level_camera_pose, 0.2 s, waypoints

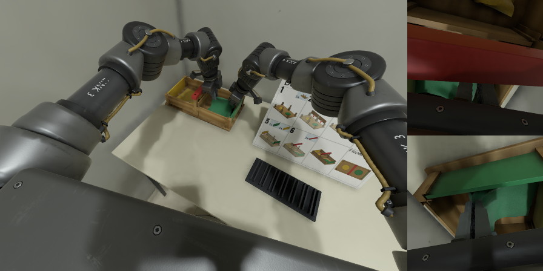R 143 514 563, -15 94 32, -54 19 -82, 3. L 58 513 606, 21 97 13, 45 -22 86, 9. Head 15 55. Camera 593, 0 82 57, 100 0 0
R536628391485594532446519418003 L514628402521597513545478586009 E500500

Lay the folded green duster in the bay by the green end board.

R538633393485593533446520418005 L517633404520597514545478586004
